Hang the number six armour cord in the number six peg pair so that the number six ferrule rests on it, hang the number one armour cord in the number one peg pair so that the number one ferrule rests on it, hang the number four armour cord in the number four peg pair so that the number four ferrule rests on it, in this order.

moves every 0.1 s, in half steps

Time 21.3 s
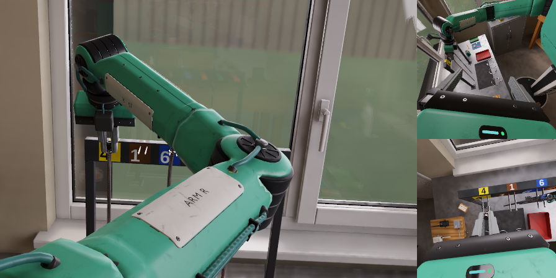C519 R457587474497591542600500507010e518562383 L377541415582557495469536412110e281581387

hold
R501498496
hold
hold
hold
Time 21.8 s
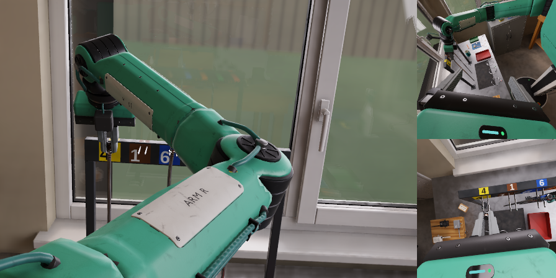C519 R457587474497591542600500507010e518562383 L377541415582557495469536412110e281581387

R503492495
R503484493
R506478483
R512476470498502500500
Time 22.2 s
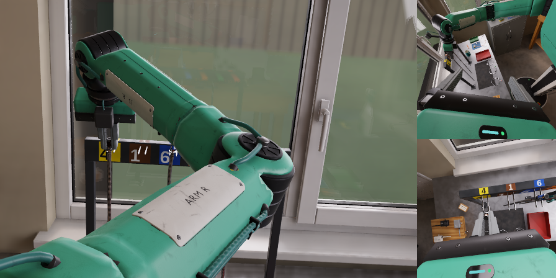C519 R457586474497591542600500508010e519561382 L377541415582557495469536412110e281581387

R531478463494506501500
R550484467488508502500
R560490479486508500500
R560496495488508500500
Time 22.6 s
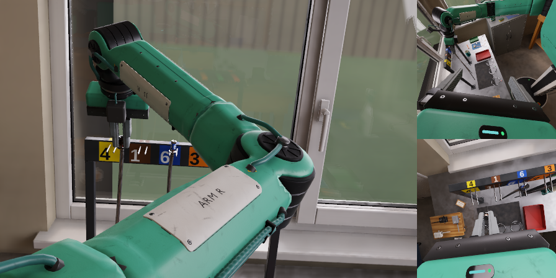C519 R466582467499593535600500503010e524559379 L377541414582557495470536412110e281581387

R548500507490506499500
R534502513492506499500
R516500514
R506498511
